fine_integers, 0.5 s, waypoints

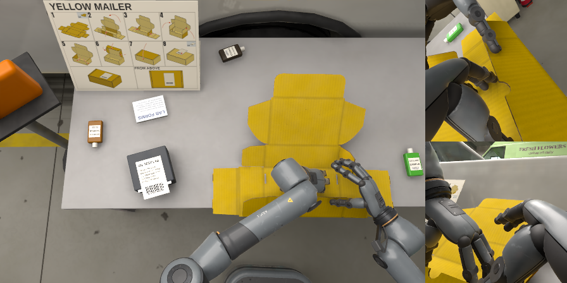R 553 -71 87, 34 71 -62, 84 8 54, 96, tips 19 -14 121, 29 106 123, 6 107 125, -18 107 121. L 545 8 23, 1 7 -100, -10 99 7, 96, tips 17 13 122, 29 -106 123, 6 -106 125, -18 -107 121. Base. Camera 423 293 1014, 25 0 -97, 4 -100 1
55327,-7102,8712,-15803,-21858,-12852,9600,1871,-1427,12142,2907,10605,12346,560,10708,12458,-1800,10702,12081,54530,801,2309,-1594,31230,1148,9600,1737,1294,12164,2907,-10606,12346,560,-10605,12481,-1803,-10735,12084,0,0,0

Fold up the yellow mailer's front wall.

48002,-8967,8708,-18889,-20987,-12235,9595,1557,-598,12360,2905,10593,12350,560,10697,12462,-1841,10697,12080,54291,1235,1369,-1618,31391,1696,9600,1724,1305,12159,2907,-10606,12346,560,-9945,12680,-1757,-10662,12135,-13,0,-7
